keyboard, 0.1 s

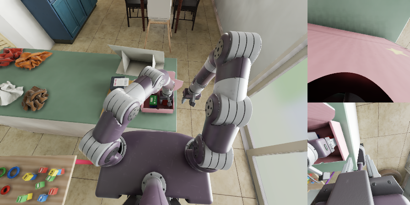R 218 702 379, -7 100 1, 100 8 -5, 40. L 87 820 440, -1 100 0, 100 1 -5, 54. Base. Head 3 62. Camera 842, 0 88 47, 100 0 0

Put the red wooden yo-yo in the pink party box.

L> f1 x2
